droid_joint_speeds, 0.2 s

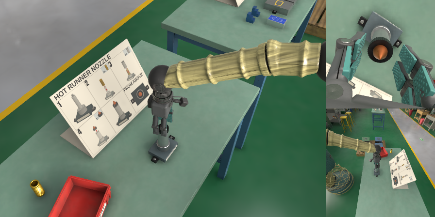R joints 150 22 0 87 -22 -63 2, 781 -442 166, -1 -1 -100, 4 100 -1, 56. Torso joints 479. Camera 591 240 1067, 18 -63 -75, -96 -27 0

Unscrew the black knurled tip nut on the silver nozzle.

[-0.03, -0.03, -0.07, 0.05, 0.09, 0.13, 0.34, 0.50, -0.001]
